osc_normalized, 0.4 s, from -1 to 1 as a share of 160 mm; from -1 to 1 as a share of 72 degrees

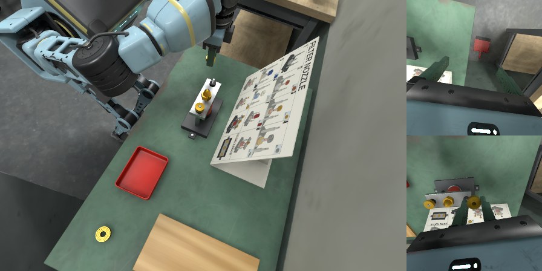R 532 -41 193, 0 0 -100, -19 98 0, 29. L 487 221 197, 0 0 -100, 0 100 0, 110. Base. Camera 674 -513 650, -10 43 -90, 90 43 10

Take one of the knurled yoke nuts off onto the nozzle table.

[-0.231, 0.218, -0.311, -0.001, 0.001, -0.560, 0.62, 0.000, 0.000, 0.000, 0.000, 0.000, 0.000, -1.00, 0.000, 0.000, 0.000]
